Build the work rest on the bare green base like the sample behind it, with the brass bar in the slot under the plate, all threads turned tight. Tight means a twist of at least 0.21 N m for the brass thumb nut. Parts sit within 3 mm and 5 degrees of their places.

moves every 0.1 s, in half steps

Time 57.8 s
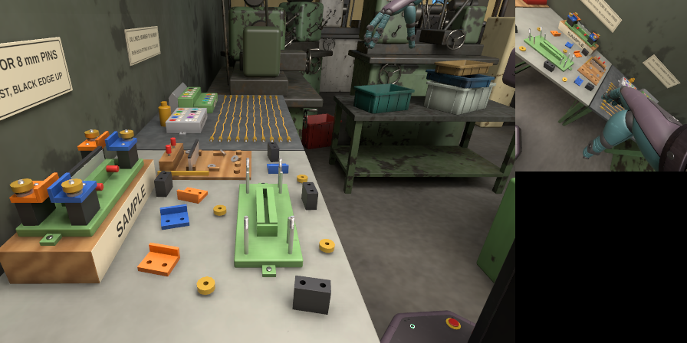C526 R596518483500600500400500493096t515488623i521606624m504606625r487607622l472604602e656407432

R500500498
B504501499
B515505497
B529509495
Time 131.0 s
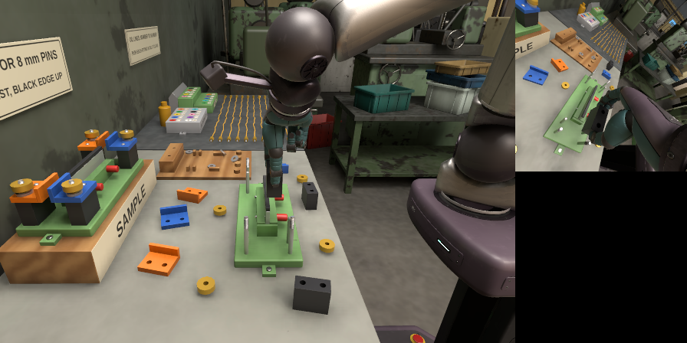C526 R512561367500600500501500600049t515515625i523578626m506579626r490542556l478542551e593474355

R565542462
R535540481500498500500
R515526494
hold
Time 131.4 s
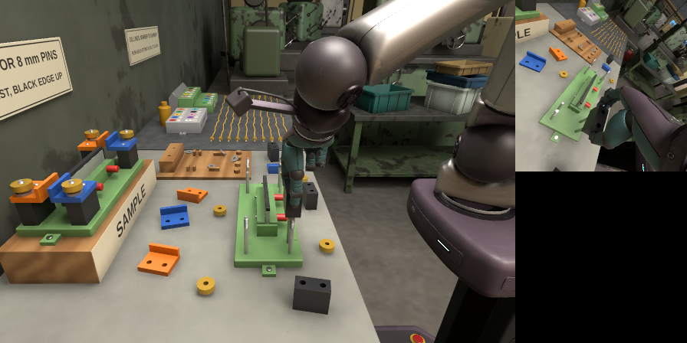C526 R518567363500600500499500600049t515515625i523578626m506579626r490542556l478542551e597473356

hold
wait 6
R503498505
R503498507500498502500
R503500507
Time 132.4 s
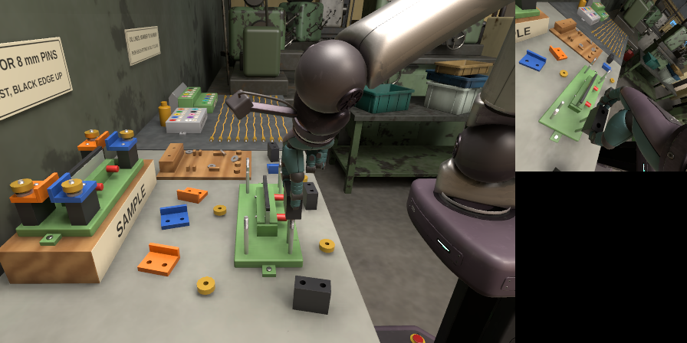C526 R518568364500600500499500600049t515515625i523578626m506579626r490542556l478542551e596473355

hold
R502500502
R502502502
R502504502
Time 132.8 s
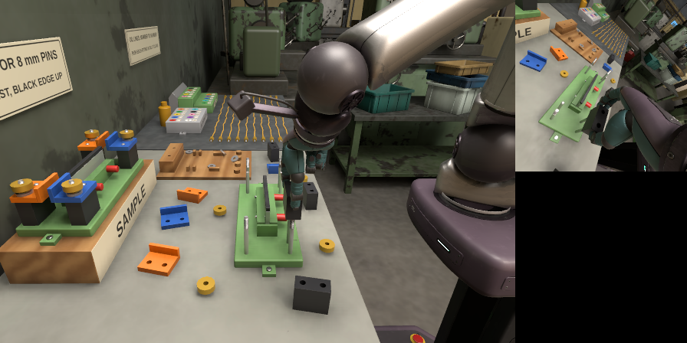C526 R518569364499600500499500600049t515515625i523578626m506579626r490542556l478542551e597473356

R502504502
R504504503
R504504503
hold
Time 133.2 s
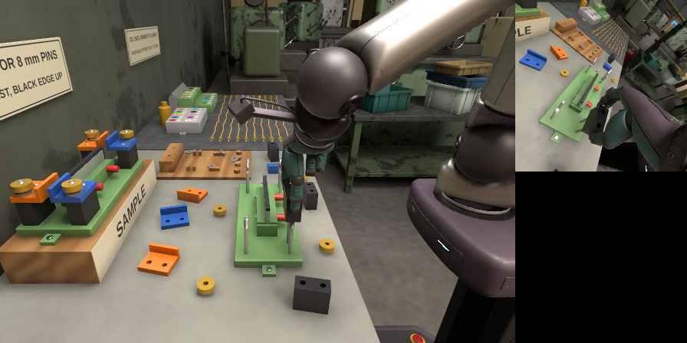C526 R518570364499600500499500600049t515515625i523578626m506579626r490542556l478542551e596473355

hold
Rt500518497i500491499r500501500
hold
hold
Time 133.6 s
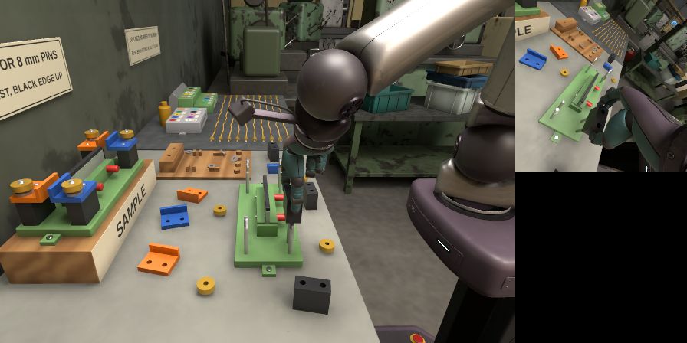C526 R519570364499600500499500600049t515515625i524578626m506579626r490543556l478542551e596473355

R502508502
R502522502
R502530502
R502530502
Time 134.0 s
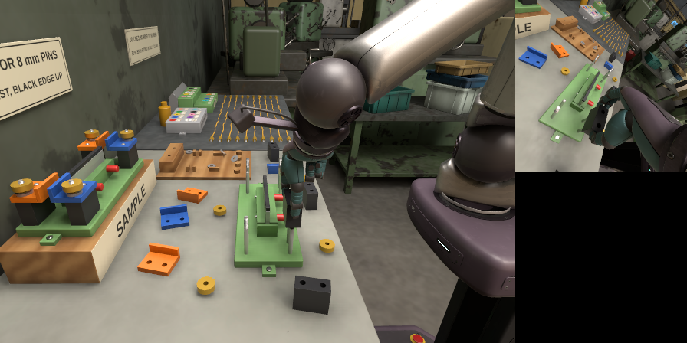C526 R519573364499600500499500600049t515515625i524578626m507579626r490543556l478542551e595474353

R502538502
R502548502
R502558502
R500560502
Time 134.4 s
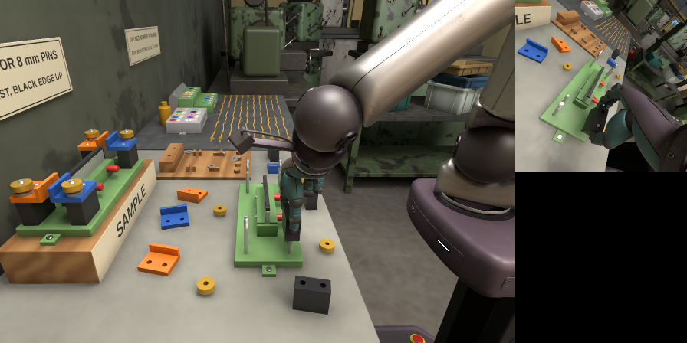C526 R518581364499600500499500600049t514515625i524578626m507579626r490543556l478542551e592476349

R500552502
R502538502
R502522502
hold
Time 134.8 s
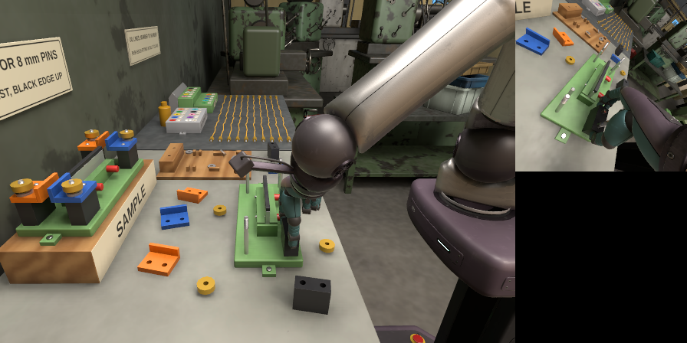C526 R518589364499600500499500600049t514515625i524578626m506579626r490543556l478542551e588479345

hold
Rt503518497
hold
hold
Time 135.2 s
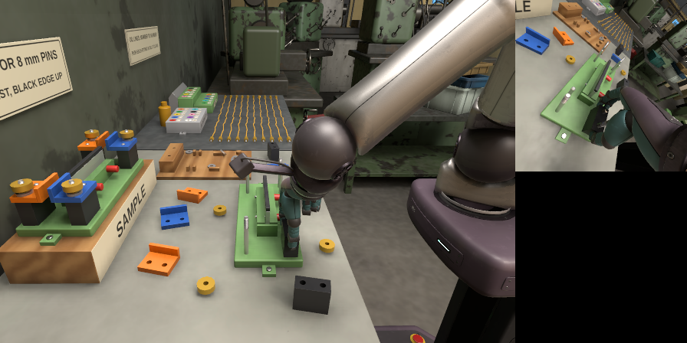C526 R518589364499600500499500600049t515514624i524578626m506579626r490543556l478542551e588479345

R502500502t501509499i500496499m499495499
Rt499500500i500499500m500500501
Rt499498500i500502500m500502500
Rt499496500i500504500m500504500
Rt500494500i500508500m500507499r500499502l500499501
Rr500498504l501498505
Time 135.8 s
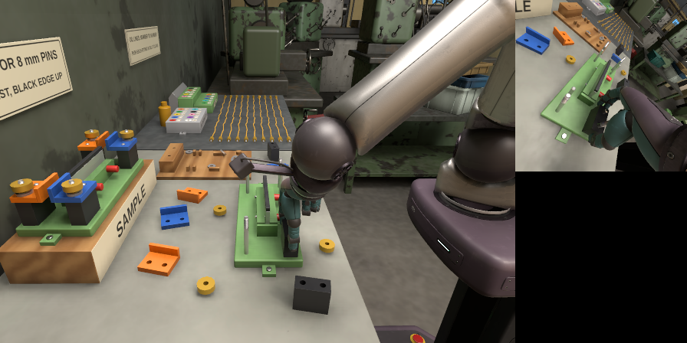C526 R518589364499600500499500600060t514509625i524584626m506584626r490542557l478542551e588479345

Rt501497500i500504500r500499503l500498503
Rm500501500r500499506l501498505
Ri500499500l500499504
Rr500499505
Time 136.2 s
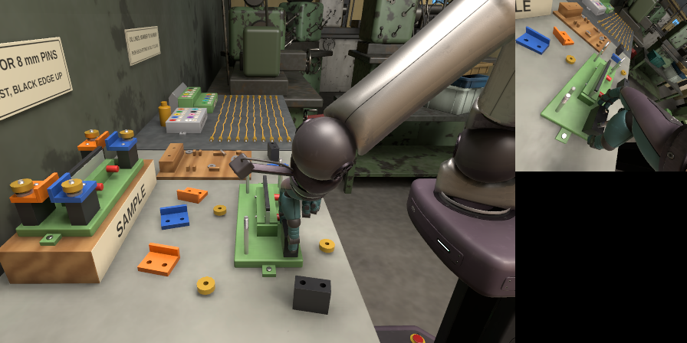C526 R518589364499600500499500600064t515507625i524586626m506586625r490541563l478539557e588479345

R502492500
R502482502t500501500r500500502l501500502
R502472502
R502468502
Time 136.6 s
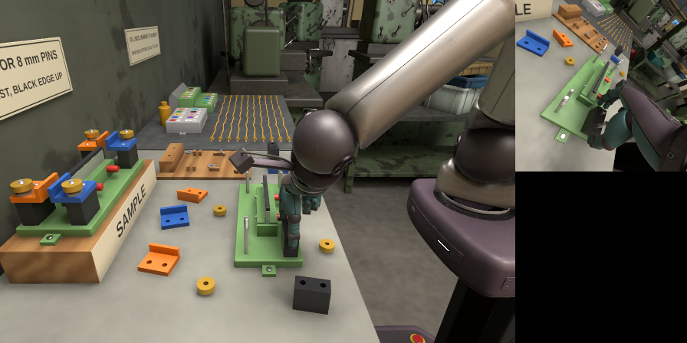C526 R518586364499600500498500600063t515508625i524586626m506586625r490541566l479539560e589478346

R502474502
R502482502
hold
hold
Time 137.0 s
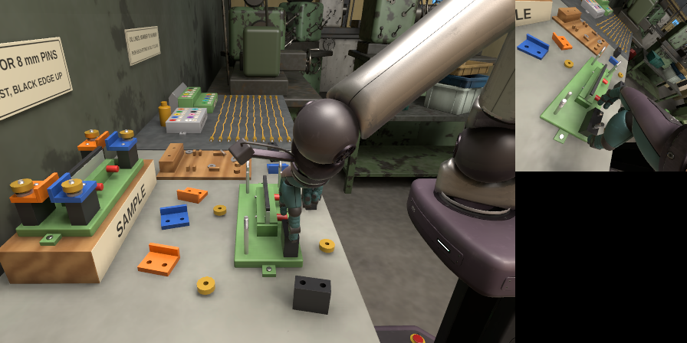C526 R518584364499600500499500600063t515508625i524586626m506586625r490541566l479539560e591477348

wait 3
R502500502
hold
hold
R502476500500502500500t500511500i500489500m500488500
R503452492500506500500
R508428465500510500500t500511500i500489500m500488500
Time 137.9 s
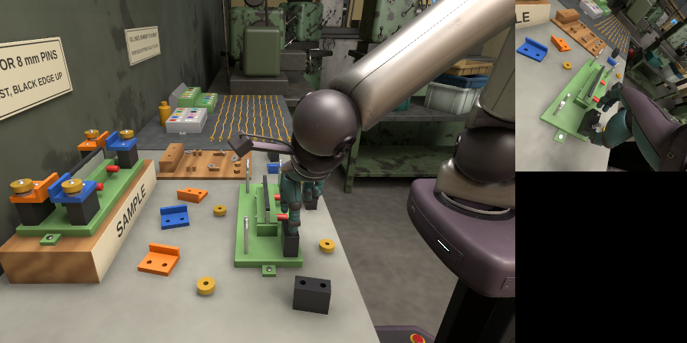C526 R518579363499600500500500600045t515517625i524576626m506576625r490541566l479539560e592477349

R515422430500514500500t500503499i499499499m500498499
R524446388500518500500t501508499i499496499m500496499r500500498l500500498
R530480363500518498500t500500499m500499500r500499500l500500499
R529530369500518498500t500506499i500494499m500495499r500500499l500500499
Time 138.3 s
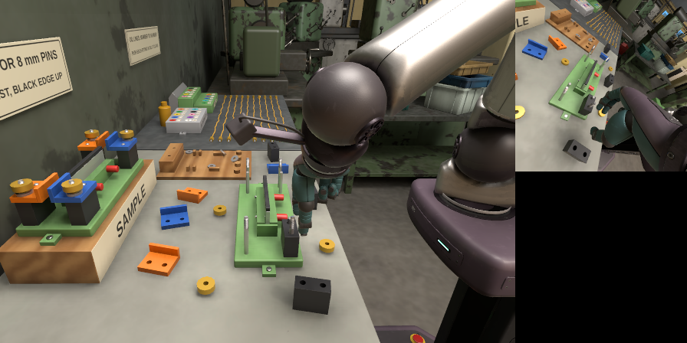C526 R522572346499600500510500600035t515522624i523572625m506572625r490540565l479539558e594477347

R525568395498518498500t500498501i500501501m500501501r500500501l500500501
R517580434498514500500t500505500i500499500m500498500
R509572469498510500500t500498501i500502501m500502501
R504546490
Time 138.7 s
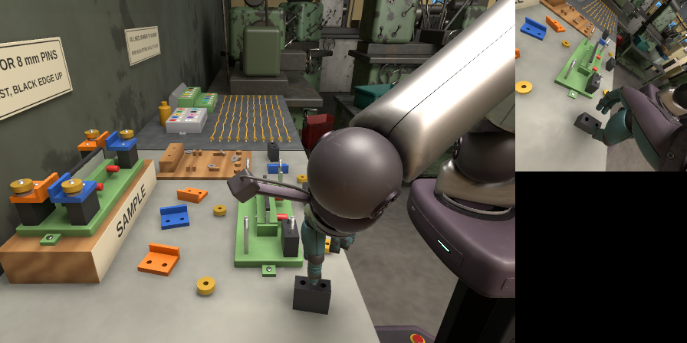C526 R524584335500600500517500598033t515523624i523572625m506572625r490540566l479539559e591483336

R502524498
hold
Rt500499500
hold
hold
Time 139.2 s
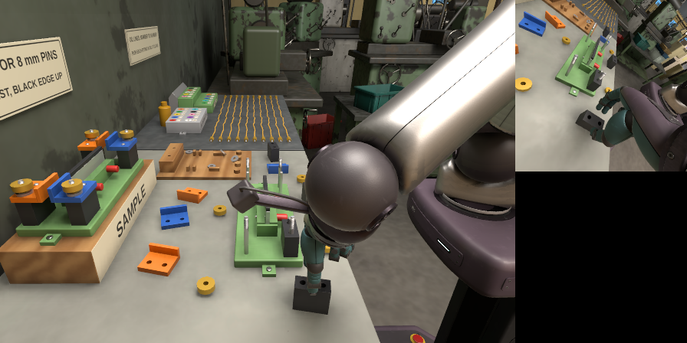C526 R524586334500600500518500598037t515521624i523573626m506573625r490540566l479539559e589485335

R502518502
R502536502
R504546503
R502540502
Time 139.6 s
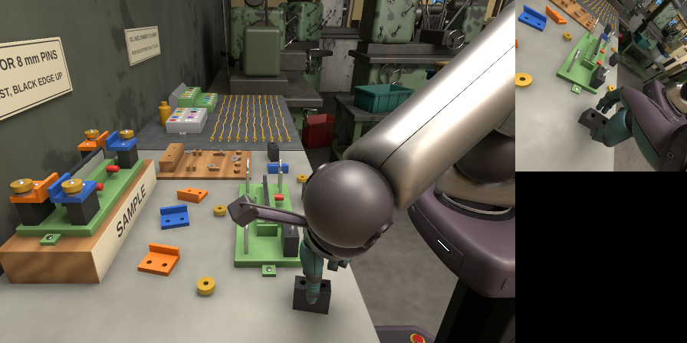C526 R524591334500600500518500598037t515521624i523573626m506573625r490540566l479539559e588486333

R502526502
R502514502
hold
hold
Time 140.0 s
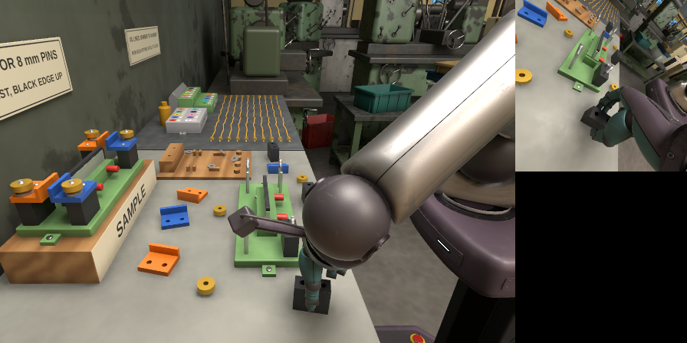C526 R524594334500600500518500598037t515521624i523573626m506573625r490540566l479539559e587488331

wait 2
Rt500505500i500494500m500495500
hold
Rt500505500i500494500m500495500
Rt500504500i500494500m500495500
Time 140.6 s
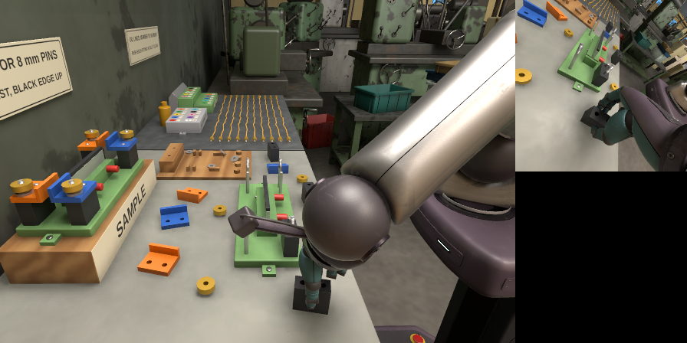C526 R524594335500600500518500598027t515526624i523568626m506568626r490540566l479539559e587488331

Rt500504500i500499500m500494500
Rt500504500m500499500
Rt500503499i500496499m500498499
Rt500509497i500492498m500495497r500500498l500500499
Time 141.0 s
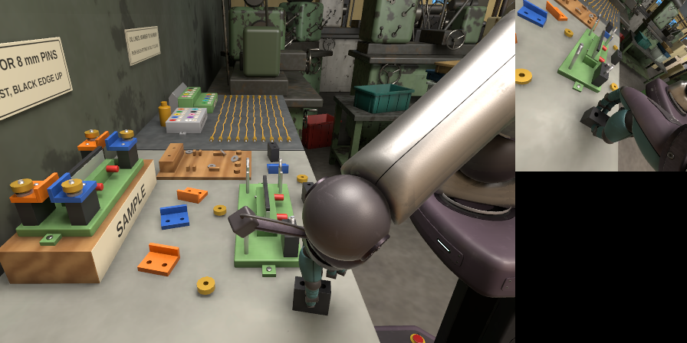C526 R524594334500600500518500598024t515528625i524566626m506566626r490540566l479539559e587488331

Rt501515495i499489497m500491496r500500497l501500497
Rt501517495
R502488502500498500500t502517495r500500497
R499470504500492500500r500500497l500500498
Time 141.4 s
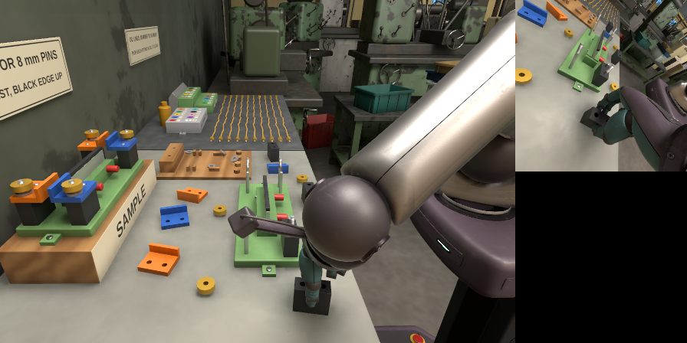C526 R524594334500600500518500598021t515528624i524564625m507565625r490540563l479539557e587488331

R492448515500478500500l500500498
R477432531500458500500r500500497l500500498
R467428541500438500500l501501498
R462436547500422500500r500501497l500501498
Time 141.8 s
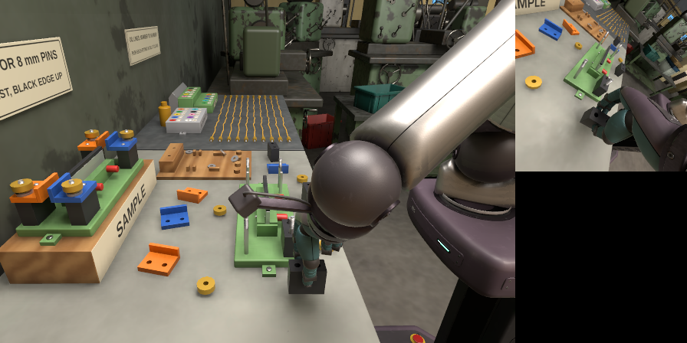C526 R521585338500600500498500600021t515528624i524564625m507565625r491540559l479539554e591482338

R462444547500412500500
R460448550500408500500
R455448554500408502500r499501498l500501498
R452446557500408502500
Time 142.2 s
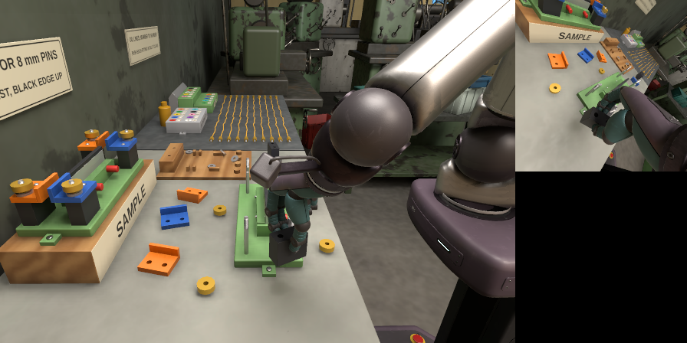C526 R514577346501600500451501587021t515528624i524564625m507565625r490541557l479540552e597474352

R452448557500408502500
R452450557500406502500
R457456552500408502500r500502500l500501500
R462462547500410502500
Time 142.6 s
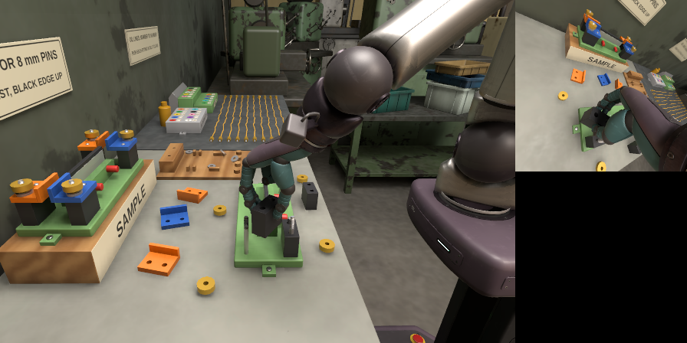C526 R506570355501600499414502551021t515528624i524564625m507565625r490542556l478541551e602470368

R465468543500416502500
R464476545500424502500
R465484543501438504500
R475500532501456504500e483500516
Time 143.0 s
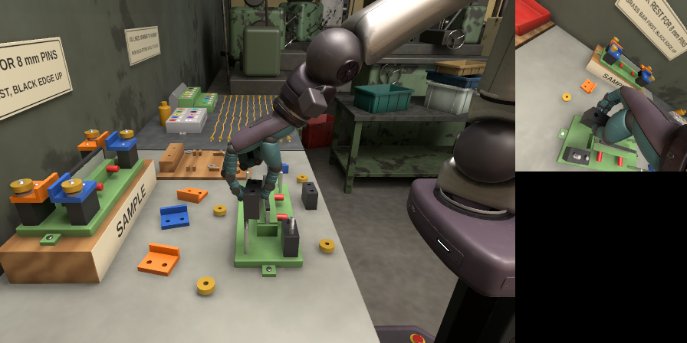C526 R500566361502600499401502510021t515528624i524564625m507565625r490543556l478542551e603469374

R485510520501474504500
R494512509
R499506504500494502500
hold
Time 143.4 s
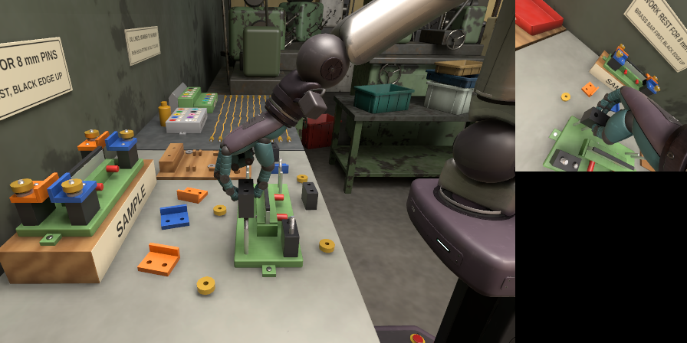C526 R498568363500600500400500499021t515528624i524564625m507565625r490543556l478542551e600469375

Rt503517495
hold
hold
hold
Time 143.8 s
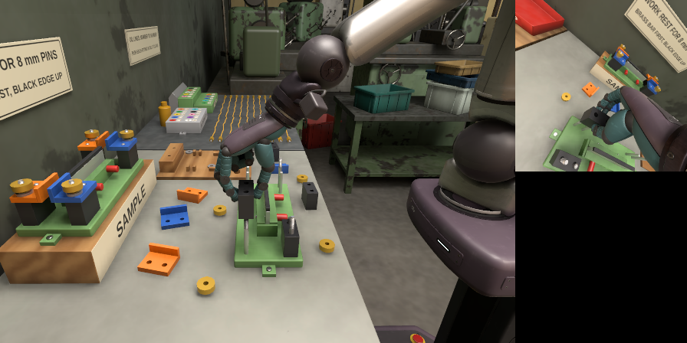C526 R498568363500600500400500498021t516528624i524564625m507565625r490543556l478542551e600469375

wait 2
R504498503500502500500
R504500503
hold
R502500502
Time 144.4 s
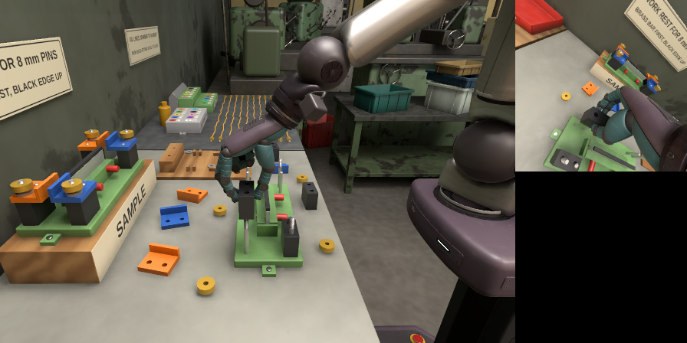C526 R498569363500600500400500499021t516528624i524564625m507565625r490543556l478542551e600469375

R502502502
R502504502
R502504502
R504504503
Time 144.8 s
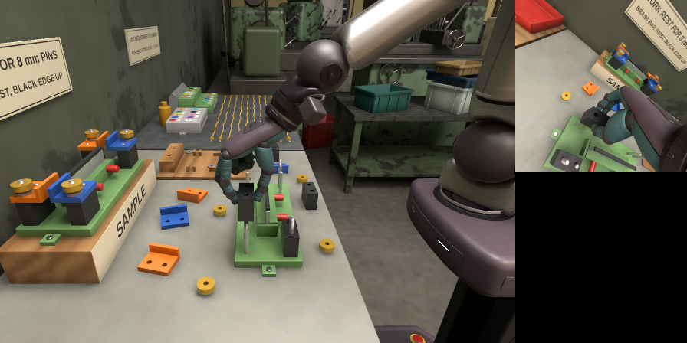C526 R498570364500600500400500499021t516528624i524564625m507565625r490543556l478542551e599469375

hold
hold
hold
R502510500
R502522500
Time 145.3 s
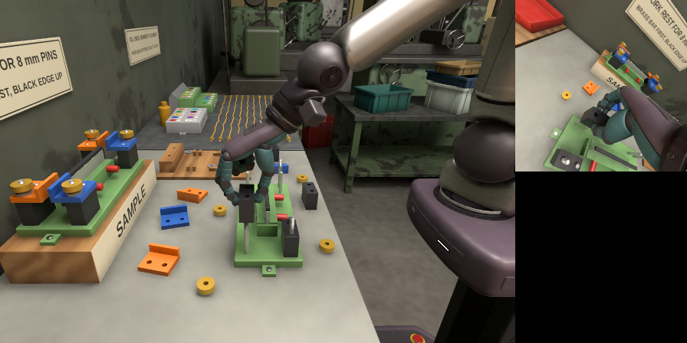C526 R498571364500600500400500499021t516528624i524564625m507565625r490543556l478542551e599469375

R502530500
R502530502
R502538502
R504548503
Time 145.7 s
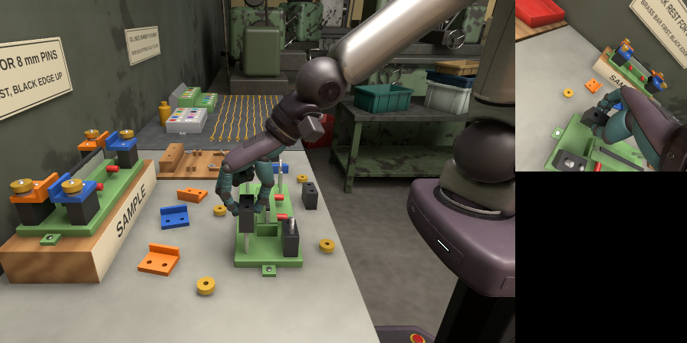C526 R498577364500600500400500499021t516528624i524564625m507565625r490543556l478542551e595470373

R504558501
R504562501
R504552503
R504538503
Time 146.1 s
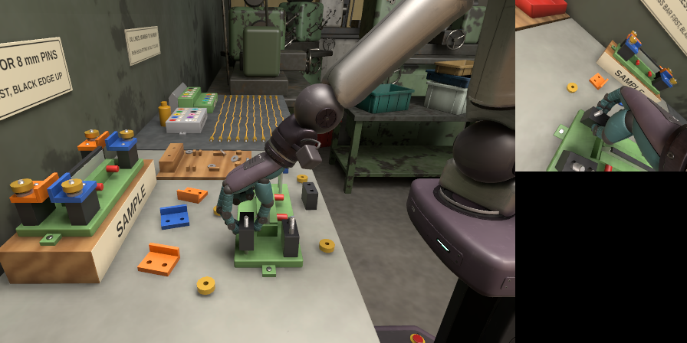C526 R498586363500600500400500499021t516529624i524564625m507565625r490543556l478542551e588472370

R504522501
hold
hold
Ri498490497m499493498
hold
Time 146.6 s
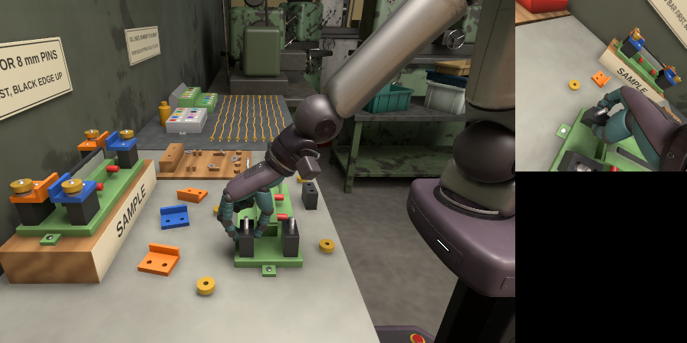C526 R499589363500600500400500499021t516529624i523565625m506565625r490543556l478542551e586473370

hold
R504502503t501508498i500495499m500496499
Rt501500500i501500500m501500500
Rt500498500i500502500m500502500
Rt500496500i500504500m500504500
R502500502t500493500i499508500m500507500r500499502l500499501
Rr500498506l501498505
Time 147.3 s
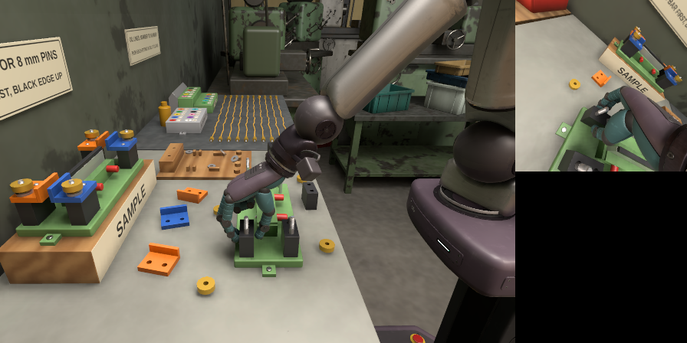C526 R499590363500600500400500499030t516525624i524569626m507570625r490543556l478542551e585473370

Ri500504500m500504500r500499504l500499503
Rt499499501r500497504l501498505
Rm499500500r500498504l500499504
R502498500t499500500i500499500r500499504
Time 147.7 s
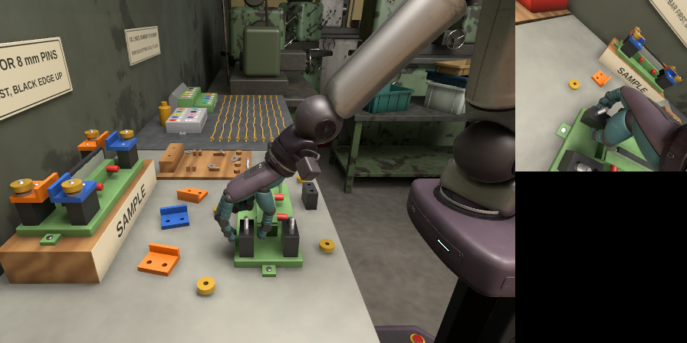C526 R499590364500600500400500499038t515521625i524574626m507573625r490540562l478539557e585473370

R502486500r500501503
R502464500r500500502l501500501
R499438516
R497416542500498500500
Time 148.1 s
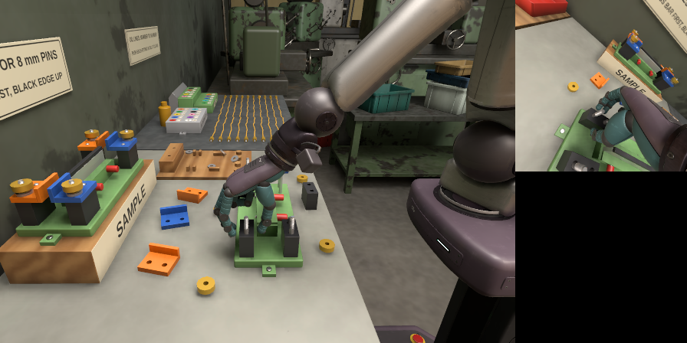C526 R499585364500600500400500499037t515521624i524573626m506573625r490540566l479539559e589472371

R494418576500496500500l500500501
R490436612500494500500
R488458638500492500500
R485476656
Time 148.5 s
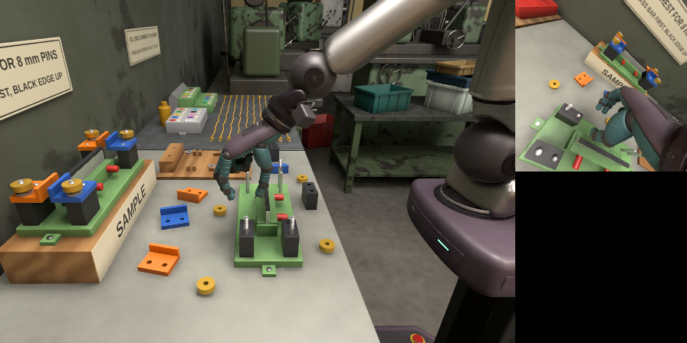C526 R497575379501600500400501497037t515521624i524573626m506573625r490540566l479539560e595470380

R485488668500492502500e475506545
R492496677
R500498680500492502500
R509498682
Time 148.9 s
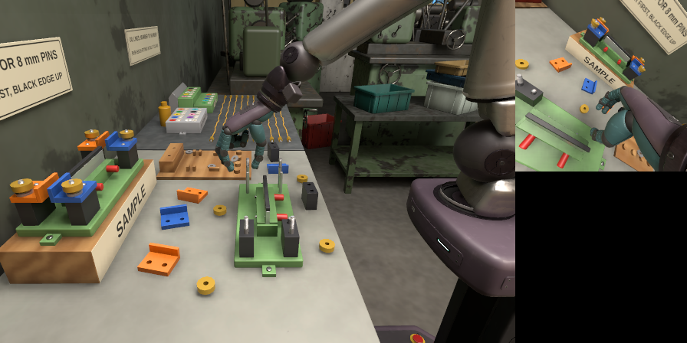C526 R495573406500600500400500493037t515521624i524573626m506573625r490540566l479539560e590471387

R520498679502492500500
R532498677
R543498675502494500500
R553498673500494502500
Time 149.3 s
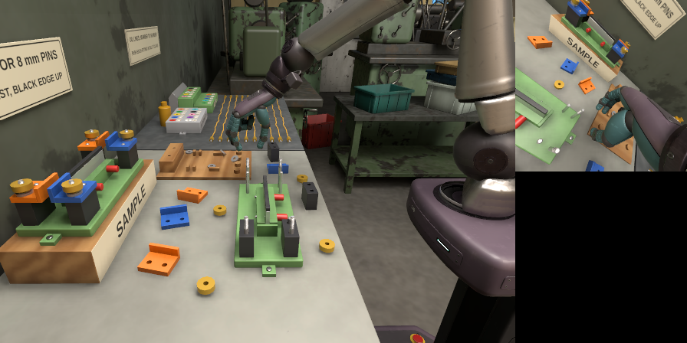C526 R499573435500600500401500490037t515521624i524573626m506573625r490540566l479539560e586473397

R562500670500494502500
R567504667500494500500
R568516659500492500500
R564538644
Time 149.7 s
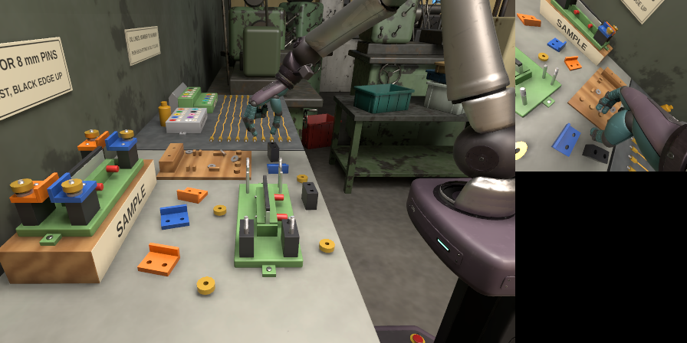C526 R509574462500600500401500486037t515521624i524573626m506573625r490540566l479539560e583478410

R554556618500494500500
R536564577
R520556540
R508538513502498500500
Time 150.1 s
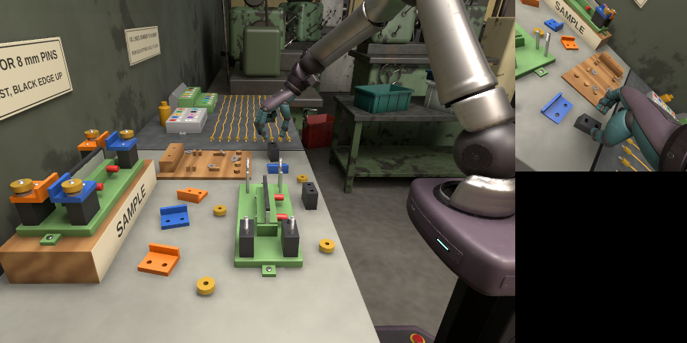C526 R516583477500600499401500483037t515521624i524573626m506573625r490540566l479539560e581484422

R504518503
hold
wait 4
R501498496
hold
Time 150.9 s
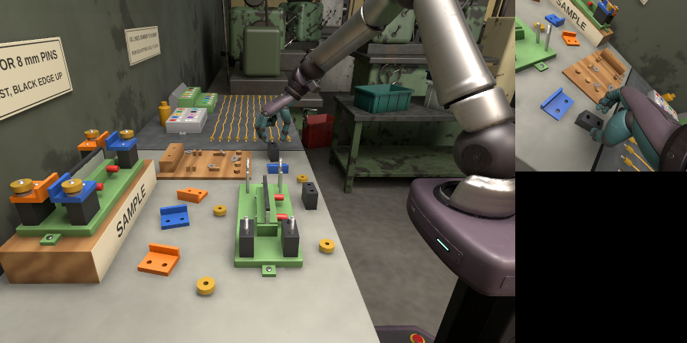C526 R516586478500600500402500483037t515521624i524573626m506573625r490540566l479539560e581485423

hold
hold
R502516498
R502534498
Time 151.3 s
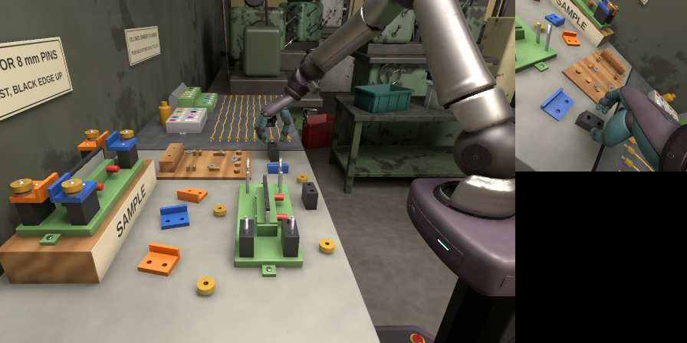C526 R516587477500600500402500483037t515521624i524573626m506573625r490540566l479539560e581485423

R502544498
R502542498
R502528498
hold
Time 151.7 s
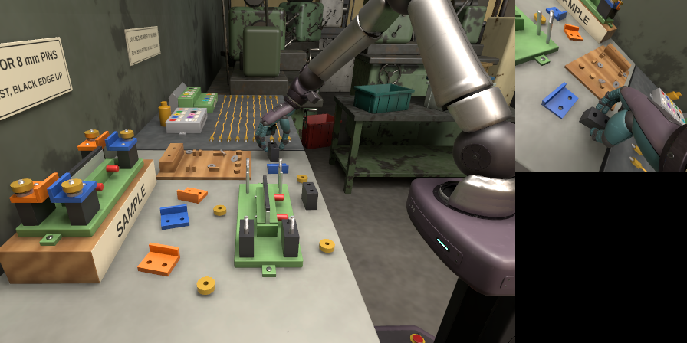C526 R516593477500600500402500483037t515521624i524573626m506573625r490540566l479539560e579488426

hold
hold
hold
Rt500505500i500494500m500495500
hold
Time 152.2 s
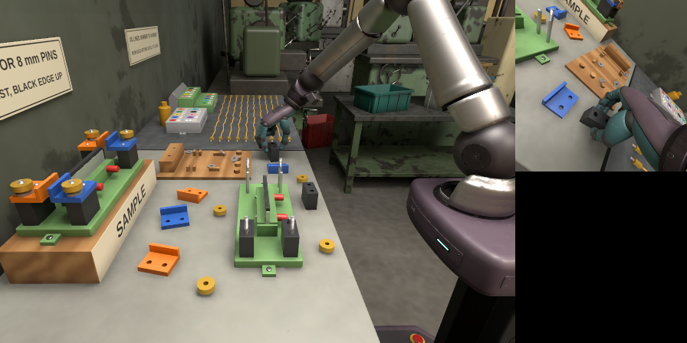C526 R516594477500600500402500483033t515523624i524570626m506571626r490540566l479539560e579488427

Ri500493500m500495500
Rt500504500i500493500m500495500
Rt500504500i500493500m500495500
Ri500499499m500495500
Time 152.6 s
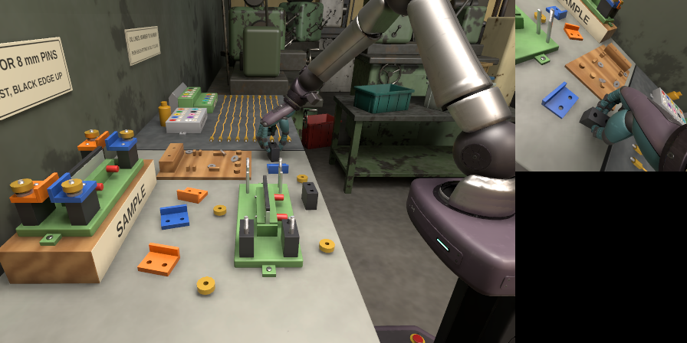C526 R516593477500600500402500483023t515526625i524564626m506565626r490540566l479539560e579488427

Rt500501500i500498499m500499500
Rt501507498i499494498m500497498r500500499l500500499
Rt501513496i498490498m500494497r500500497l500500497
Rt502518495i498488497m500492496l501500497
R503494496r500500497
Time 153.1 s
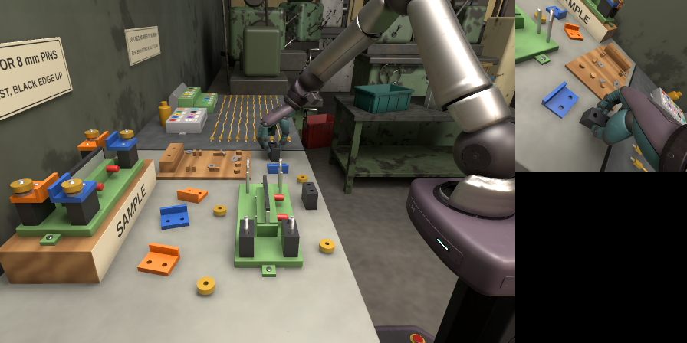C526 R516594477500600500402500483021t515527624i524563626m506564625r490540564l479539557e579488427

R501474494r500500497l501501498
R498448486500502500500l501500498
R487420455500504500500r500500497l500500498
R477404417500508500500r500500497l500500498
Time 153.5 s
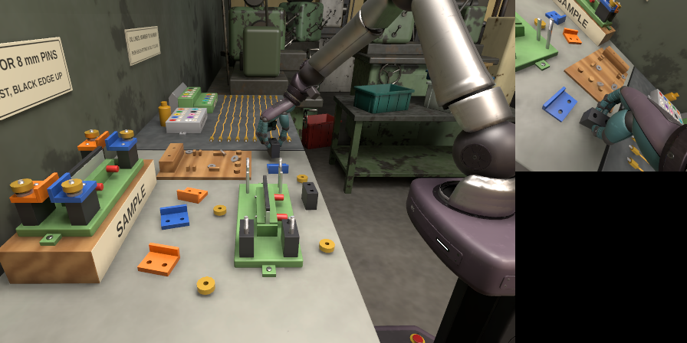C526 R515588475500600500401500484021t515527624i524563626m506564625r490540561l479540555e581485423

R465404379500510500500
R458410356500510500500r500501498l500501498
R454420343500510500500
R453424337500510500500
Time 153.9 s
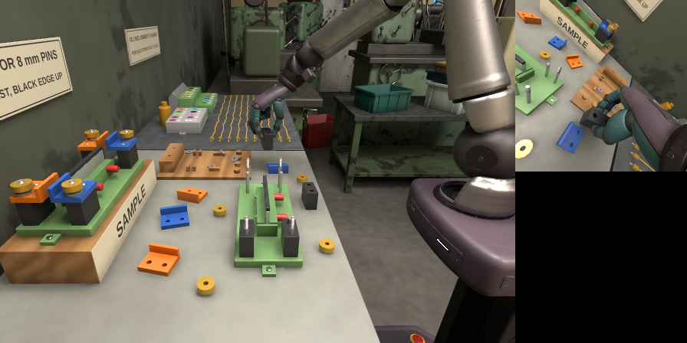C526 R510575458500600500401500488021t515527624i524563626m506564625r490540558l479540553e586475406

R453430335500510500500m499493498r499501498l500501498
R455436339500512502500
R460458356500510502500
R467482379500510502500r500502499
